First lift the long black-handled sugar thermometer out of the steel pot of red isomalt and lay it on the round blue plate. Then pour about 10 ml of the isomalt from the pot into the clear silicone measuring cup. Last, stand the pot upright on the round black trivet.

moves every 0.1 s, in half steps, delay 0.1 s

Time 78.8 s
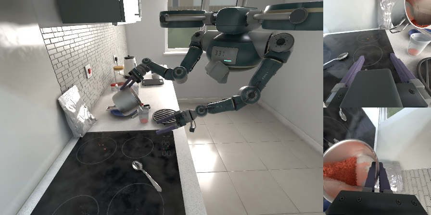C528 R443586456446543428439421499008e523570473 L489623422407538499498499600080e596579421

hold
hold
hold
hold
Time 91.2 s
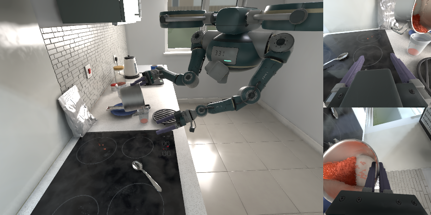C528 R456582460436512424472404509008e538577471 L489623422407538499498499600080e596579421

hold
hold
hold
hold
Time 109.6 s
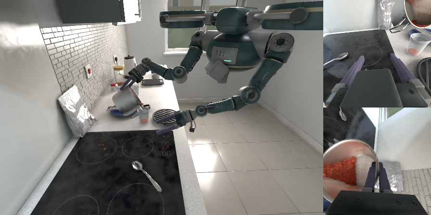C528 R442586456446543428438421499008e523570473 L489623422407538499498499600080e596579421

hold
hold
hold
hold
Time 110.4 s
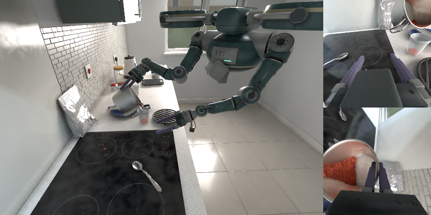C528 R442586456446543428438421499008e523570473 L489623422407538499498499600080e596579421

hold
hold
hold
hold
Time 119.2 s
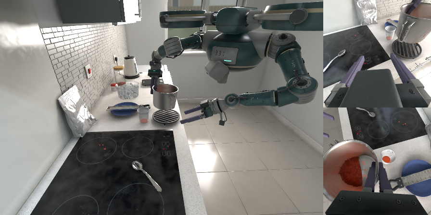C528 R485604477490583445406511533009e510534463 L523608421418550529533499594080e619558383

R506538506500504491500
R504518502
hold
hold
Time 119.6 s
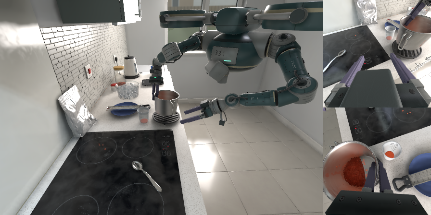C528 R486612478492584446407514535009e510537464 L523608421418550529533499594080e619558383

hold
hold
hold
L499500502
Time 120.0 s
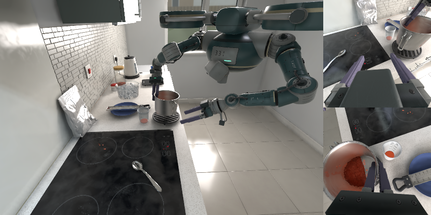C528 R486612478492584446407514535009e510538464 L523608421418550529533499594080e619558383

hold
hold
hold
hold
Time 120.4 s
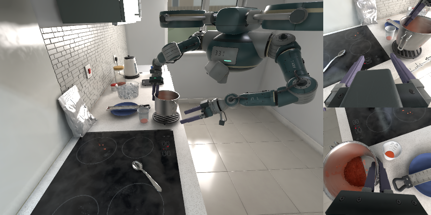C528 R486612478492584446407514535009e510537464 L523608421418550529533499594080e619558383

L500500500
hold
hold
hold
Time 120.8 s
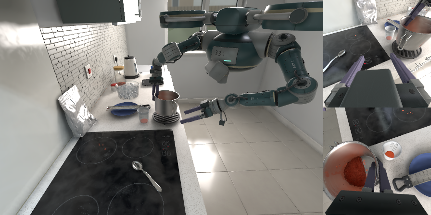C528 R486612478492584446407514535009e510537464 L523608421418550529533499594080e619558383

hold
hold
hold
hold
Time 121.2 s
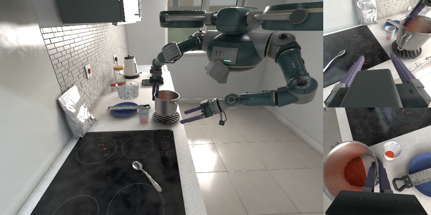C528 R486612478492584446407514535009e510537464 L523608421418550529533499594080e619558383

hold
hold
hold
hold
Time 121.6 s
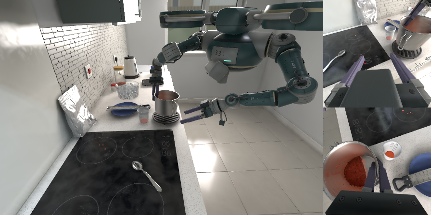C528 R486612478492584446407514535009e510537464 L523608421418550529533499594080e619558383

hold
hold
hold
hold
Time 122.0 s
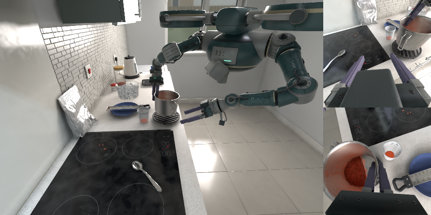C528 R486612478492584446407514535009e510537464 L523608421418550529533499594080e619558383

hold
hold
hold
hold
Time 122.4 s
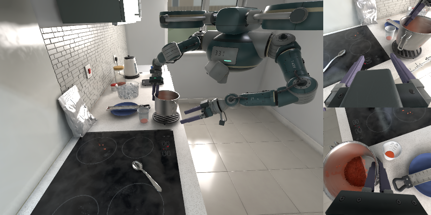C528 R486612478492584446407514535009e510537464 L523608421418550529533499594080e619558383

hold
hold
hold
hold
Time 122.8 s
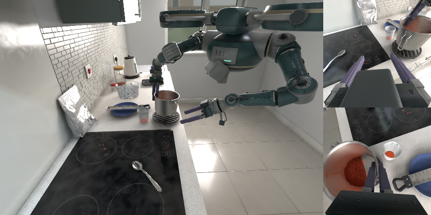C528 R486612478492584446407514535009e510537464 L523608421418550529533499594080e619558383

hold
hold
hold
hold
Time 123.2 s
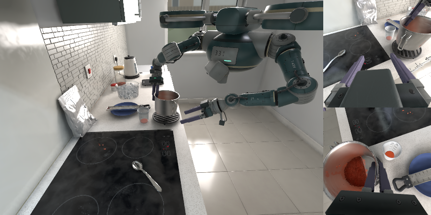C528 R486612478492584446407514535009e510537464 L523608421418550529533499594080e619558383

hold
hold
hold
hold
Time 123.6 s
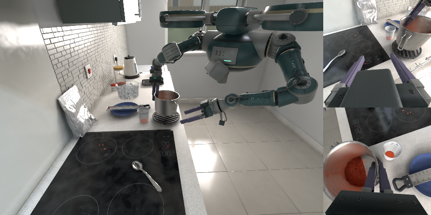C528 R486612478492584446407514535009e510537464 L523608421418550529533499594080e619558383

hold
hold
hold
hold
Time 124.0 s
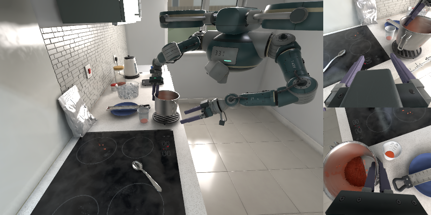C528 R486612478492584446407514535009e510537464 L523608421418550529533499594080e619558383

hold
hold
hold
hold
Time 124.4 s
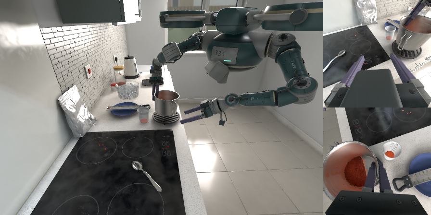C528 R486612478492584446407514535009e510537464 L523608421418550529533499594080e619558383

hold
hold
hold
hold
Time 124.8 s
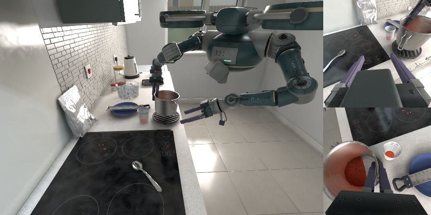C528 R486612478492584446407514535009e510537464 L523608421418550529533499594080e619558383

hold
hold
hold
hold
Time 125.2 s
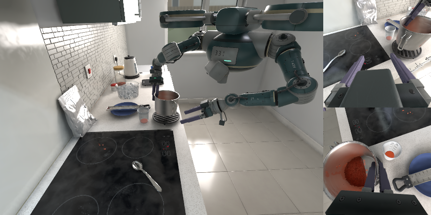C528 R486612478492584446407514535009e510537464 L523608421418550529533499594080e619558383

hold
hold
hold
R500508500499500493500
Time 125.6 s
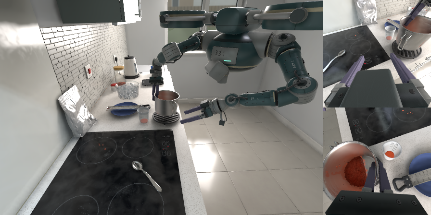C528 R486612478492584446407514535009e510537464 L523608421418550529533499594080e619558383

R500520500496500491500
R500528500496500491500
R499528502496500491500
R500522500
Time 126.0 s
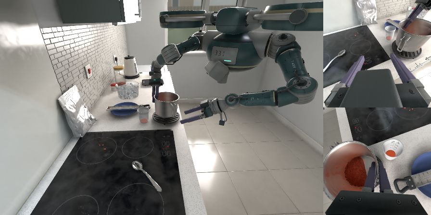C528 R486617477495583445408518535009e508541466 L523608421418550529533499594080e619558383

R500514500
R502506501
hold
hold
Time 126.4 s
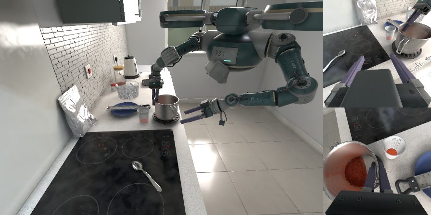C528 R486620478496583444408519535009e508543467 L523608421418550529533499594080e619558383

R500496500498500495500
hold
hold
hold
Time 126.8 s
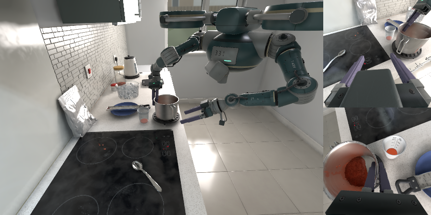C528 R486620478497583444409520535009e508543467 L523608421418550529533499594080e619558383

R501500498501500498535
hold
hold
R500496500497500496500
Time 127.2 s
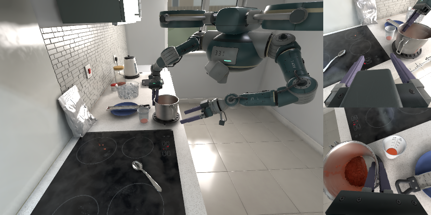C528 R486621477496583445408519535009e509543467 L523608421418550529533499594080e619558383

hold
hold
hold
hold
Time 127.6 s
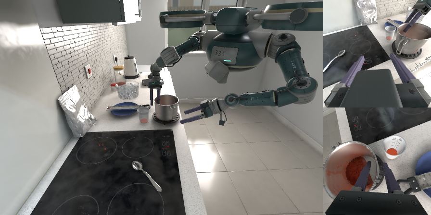C528 R486620477498583444409521535044e508543467 L523608421418550529533499594080e619558383

hold
hold
hold
hold
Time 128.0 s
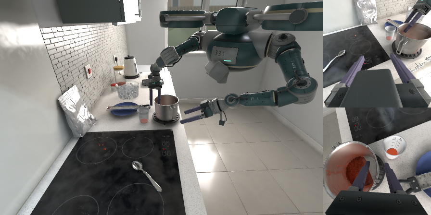C528 R486620477498583444409521535044e508543467 L523608421418550529533499594080e619558383

R502502501
hold
hold
hold
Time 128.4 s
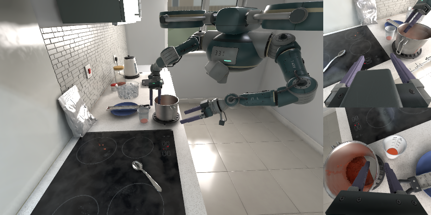C528 R486621477498583444409521535044e508543468 L523608421418550529533499594080e619558383

hold
hold
hold
R501484503
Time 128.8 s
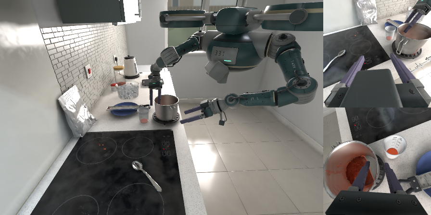C528 R486621478498583444409521535044e508543468 L523608421418550529533499594080e619558383

R499466506
R498450508
R502440510
R502432510e492442498
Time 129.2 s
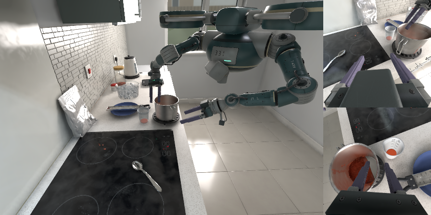C528 R486613479497583444409521535044e508538466 L523608421418550529533499594080e619558383

R500426509e489432503
R500422509
R501424507e506462494
R501442503e506480492
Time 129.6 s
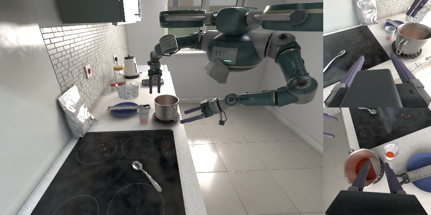C528 R486599481497583444409521535044e507527467 L522608421418550529533499594080e619558383

R502460501e506496492
R500480500e505506496
Re501506498
R500498500 L500498500
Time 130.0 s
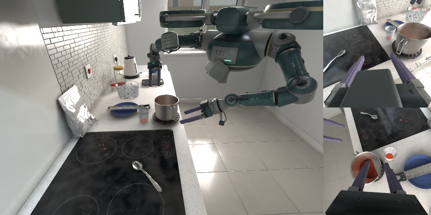C528 R486590481497583444409521535044e508526465 L523608421418550529533499594080e619558383

hold
hold
hold
hold
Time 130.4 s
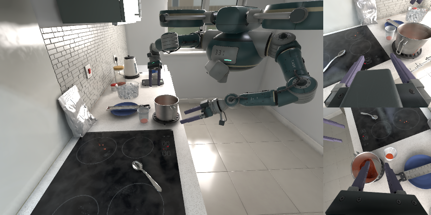C528 R486590481498583444409521535044e508526465 L523608421418550529533500594080e619558384

hold
hold
hold
hold
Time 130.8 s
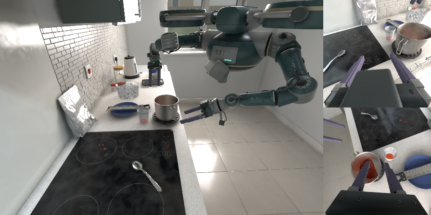C528 R486590481498583444409521535044e508526465 L523608421418550529533499594080e619558384

hold
hold
hold
hold
